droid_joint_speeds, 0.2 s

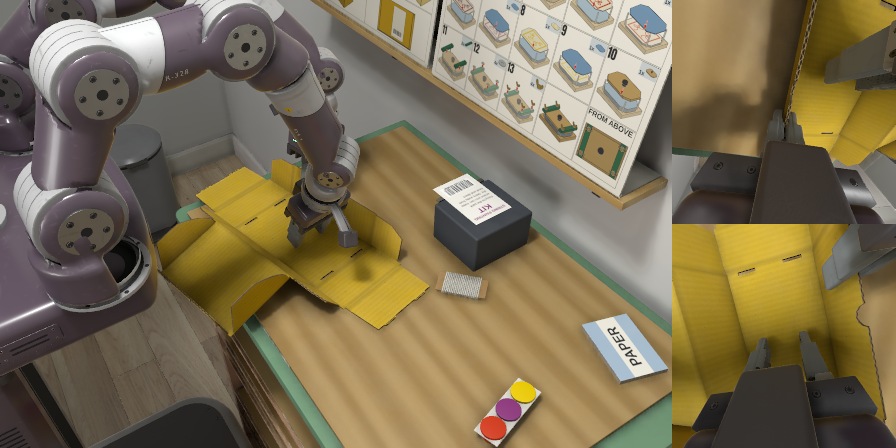R joints -2 24 56 79 48 34 -141, 403 -82 39, -7 42 -91, 99 16 0, 43. L joints -21 52 19 71 9 49 -63, 466 5 52, -20 -5 -98, -95 -22 21, 7. Torso joints 758. Base. Camera 43 -857 814, 35 66 -67, 85 -52 -6

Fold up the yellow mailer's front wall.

[-0.20, 0.04, -0.03, -0.08, 0.24, -0.12, 0.27, 0.46, 0.13, 0.20, -0.13, -0.26, -0.18, 0.23, -0.41, 1.00, 0.000, 0.000, 0.000, 0.00]
